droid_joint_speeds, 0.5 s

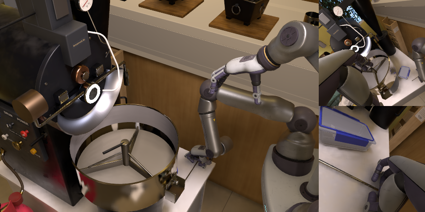R joints 15 75 122 27 -65 -12, 399 -305 -9, 0 0 -100, 86 -50 0, 6, tips 17 31 112, 25 70 113, 5 36 98, -11 31 88. L joints -64 5 89 -32 75 39, 321 16 729, 0 0 -100, -91 42 0, 106, tips 17 12 136, 28 -115 137, 6 -116 138, -18 -116 134. Camera 437 765 1293, 11 -75 -65, -99 -15 1

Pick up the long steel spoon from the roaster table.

[0.00, 0.00, 0.00, 0.00, 0.00, 0.00, 1.00, 0.001, 0.006, 0.000, -0.001, -0.010, 0.000, 0.000, 0.000, 0.000, 0.000, 0.000, 0.000, 0.00, 0.00, 0.00, 0.00, 0.00, 0.00, 0.00, 0.000, 0.000, 0.000, 0.000, 0.000, 0.000, 0.000, 0.000, 0.000, 0.000, 0.000, 0.000]
